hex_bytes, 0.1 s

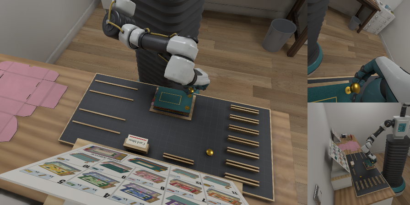R 133 620 452, 0 100 0, 77 0 63, 17, tips 14 26 124, 24 58 126, 6 59 125, -10 43 56, -22 41 51. Base. Camera 725, -2 85 53, 100 3 0

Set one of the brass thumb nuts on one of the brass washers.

8038148317F47C8800FAA800800800800800800800800800800800800800800800800800800
